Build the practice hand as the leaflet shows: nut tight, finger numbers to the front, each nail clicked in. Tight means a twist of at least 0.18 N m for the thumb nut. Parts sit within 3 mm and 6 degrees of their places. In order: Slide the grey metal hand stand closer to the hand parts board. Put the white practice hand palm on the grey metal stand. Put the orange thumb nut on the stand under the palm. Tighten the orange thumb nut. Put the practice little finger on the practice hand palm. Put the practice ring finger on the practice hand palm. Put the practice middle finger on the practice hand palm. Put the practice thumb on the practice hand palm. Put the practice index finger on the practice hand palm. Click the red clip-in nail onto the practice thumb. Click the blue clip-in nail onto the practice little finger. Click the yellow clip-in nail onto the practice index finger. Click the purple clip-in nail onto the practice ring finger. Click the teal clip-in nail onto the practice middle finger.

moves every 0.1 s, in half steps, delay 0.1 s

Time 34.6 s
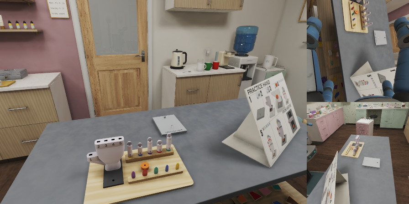C524 R584533308440566545551488585161t500407658i593500658m500593658r407500658e624504219

hold
R500494500
R500480500e500482500
R500464500e500464500
R500454500e500454502
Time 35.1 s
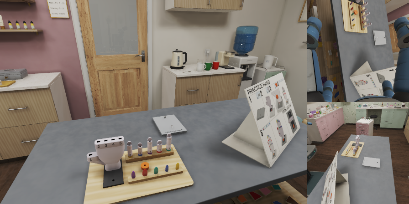C524 R584530308440566545551488585161t500407658i593500658m500593658r407500658e625503219

R500454500e500456502
R500460500e500456498
R498476500e499468496
hold
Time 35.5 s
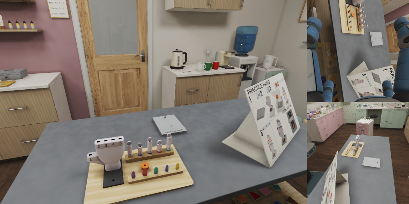C524 R584521308440566545551488585161t500407658i593500658m500593658r407500658e625494219

hold
hold
R502498500
hold
B501500500
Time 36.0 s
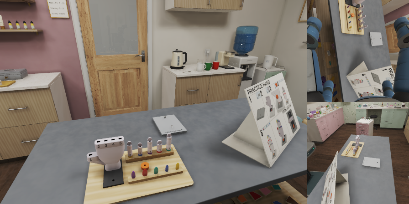C524 R584521308440566545551488585161t500407658i593500658m500593658r407500658e624492219

B508500497
R498500500 B520500492
B534500487
B545499483
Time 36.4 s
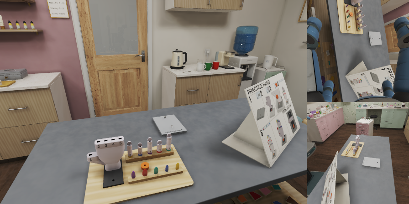C524 R584520311441566546552488585161t500407658i593500658m500593658r407500658e623492222

B554499479
B559499478
B560499478
B558499478
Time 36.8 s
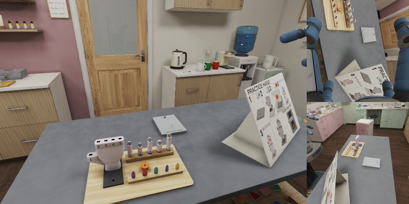C524 R581520332443566549557488581161t500407658i593500658m500593658r407500658e615492241

B552499480
B542499484
B530499489
B516500496
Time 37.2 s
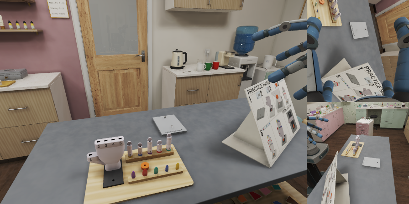C524 R580521354446566552562488578161t500407658i593500658m500593658r407500658e609492260

hold
hold
hold
hold
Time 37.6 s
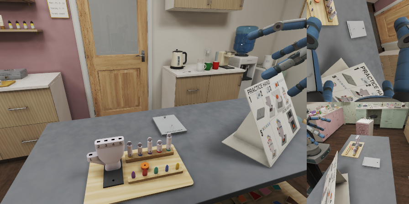C524 R580520357447566553562488577161t500407658i593500658m500593658r407500658e608492264

hold
Ri506500497r494500497
Ri517500491r483500491
Ri519500490r481500490
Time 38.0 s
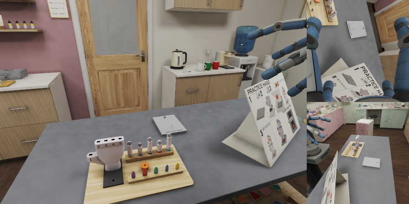C524 R580520357447566553562488577161t500407658i594500657m500593658r406500657e608492264

Ri521500487r479500487
Ri516500488r484500488
Ri511500491r489500491
hold
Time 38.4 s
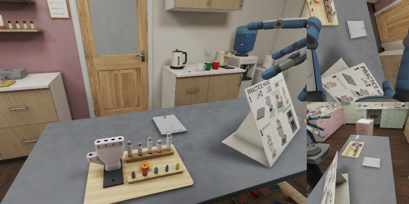C524 R580520357447566553562488577161t500407658i618500643m500593658r382500643e608492264

hold
R487500515496502499500t500505500m500495500
R472500532493504497500i501500499r499500499
R455500552489504498500t500505500
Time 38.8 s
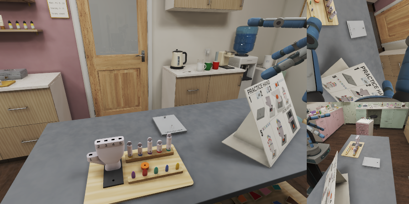C524 R579520358447567553563489577161t500408658i623500639m500592658r377500639e608492264

R447500560487506496500t500504500m500496500
R440500569485508495500t500503501m500495501
R433502575485510495500t500514503i498500502m500478504r502500502
R430508579485510495500t500505501i499500500m500492502r501500500
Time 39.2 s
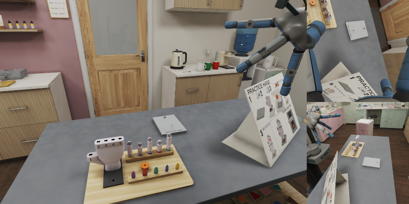C524 R569521370451573548565494575152t500414658i624500638m500586658r376500638e610492278

R430512579482512493500t500514502i497500502m500478503r503500502
R430518579482512493500t500493498i501500499m500510497r499500499
R430524579482514493500
R434532577482514491500
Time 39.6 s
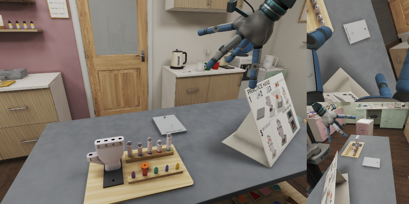C524 R554524386458581541571501570126t500425660i622500640m500570661r378500640e605493301

R435538574482514491500e444524615
R439548571482516489500t500499499
R442554569481516485500
R446560564482518481500
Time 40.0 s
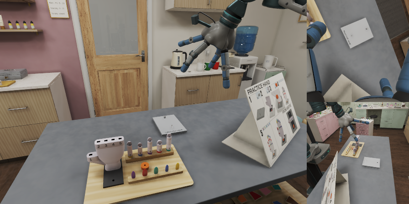C524 R541533402467589532578506562149t500416658i624500638m500584658r376500638e594498325

R447568562485520476500
R455576552487520474500
R460582543487518476500e419612596
R465592540486518482500e435600580
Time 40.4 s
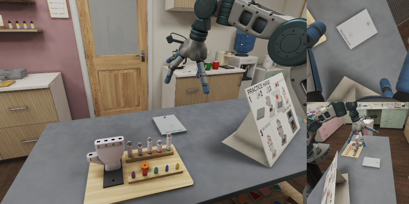C524 R530547413485596523586501550150t500415657i624500638m500584658r376500638e577509344

R473598536488518490500e455578562
R481598528487516495500e469560547
R484598524485514497500
R485600517485514499500
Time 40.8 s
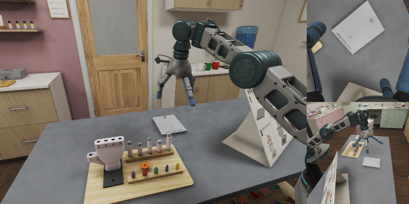C524 R524567420496599514592498539150t500415657i624500638m500584658r376500638e566526358

R490598512487512498500
R495586507489512498500
R497574505492510500500
R498558502494508499500
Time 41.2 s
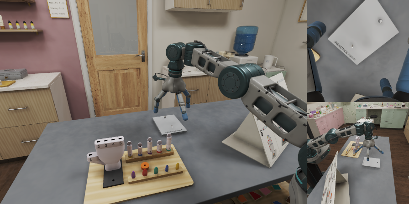C524 R522588423499600504595500530150t500415657i624500638m500584658r376500638e563535363

R500542502496504499500
R500522500498502498500
R500508500
hold
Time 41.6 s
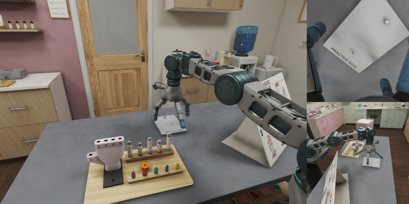C524 R522597423500600500596500527150t500415657i624500638m500584658r376500638e562541365

R500500500
hold
hold
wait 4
R498518500
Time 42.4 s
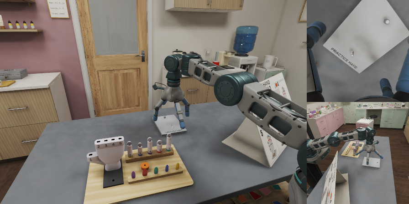C524 R522597423500600500596500527150t500415657i624500638m500584658r376500638e562541365

R496538501
R496554499
R498554498
R498546500
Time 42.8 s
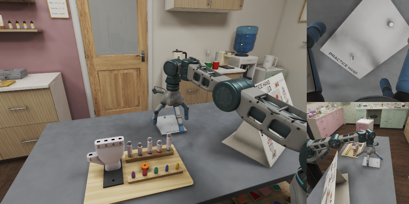C524 R521604423500600500596500527150t500415657i624500638m500584658r376500638e562548365

R500534500
R500518500
hold
R500500500
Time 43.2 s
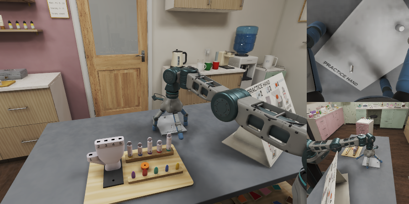C524 R521611423500600500596500527150t500415657i624500638m500584658r376500638e562555365

Rt500507500m500495500
Rt500513500m500489500
Rt500512500m500489500
Rt500512500m500489499
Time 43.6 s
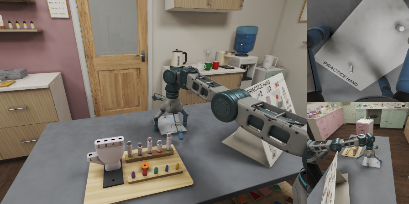C524 R521611423500600500596500527133t500425657i624500638m500577658r376500638e562555365

Rt500501500m500501500
Rt500513501i497500503m500482501r503500503
Rt500527499i494500506m500460498r506500506
Rt500537496i493500506m500444491r507500506
Ri493500506r507500506
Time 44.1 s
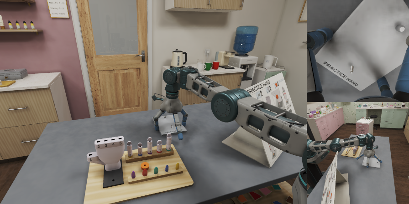C524 R521611423500600500596500527124t500430657i621500641m500572658r379500641e562555365

Rt500538495i493500505m500443489r507500505
Ri493500505r507500505
Ri493500505r507500505
Ri493500505r507500505
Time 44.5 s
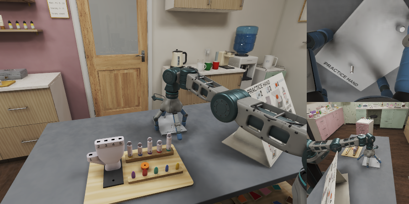C524 R521611423500600500596500527123t500431657i614500647m500572658r387500648e562555365

hold
R504500497r502500501
R508500490i496500503r498500499
R513500481
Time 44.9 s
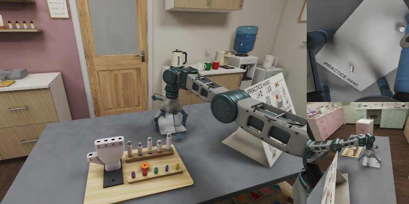C524 R521611423500600501596500527123t500431657i612500648m500572658r394500652e562556365

R518500470i497500502r501500500
R523500463r500500499
R523500461i498500501r501500500
R520500465r505500503
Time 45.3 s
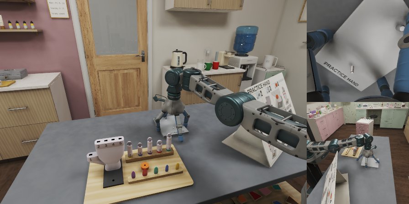C524 R523611419500600502596500527123t500431657i611500649m500572658r393500651e565557361

R516500470r508500504
R514500479t500519499i499500501m500470499r503500501
R509500486t500501500i499500500m500501500r496500497
Rt500498500m500502500r494500497
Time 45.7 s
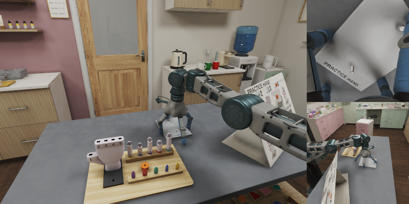C524 R526611415500600502596500527123t500430657i611500649m500573658r399500654e568557357

Rt500497500m500504500
Rt500489500i502500498m500510500r494500496
Rt500489500i509500493m500508500r489500493
Rt500493500m500504499r487500491
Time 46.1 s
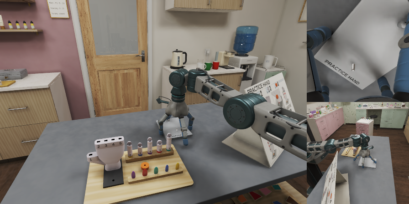C524 R527611414500600501596500527135t500424657i612500648m500578658r392500650e569556357

Rt500499500i508500493r489500492
Rt500502501i506500495r493500494
hold
Rt500501500
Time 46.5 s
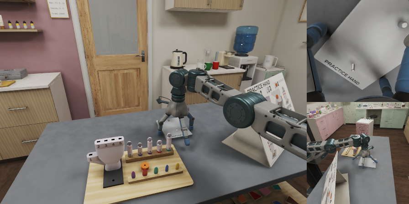C524 R527611414500600500596500526145t500418657i622500640m500582657r379500641e569555357

Ri501500499
Rr499500499
R500496498
R500478500
R500456500
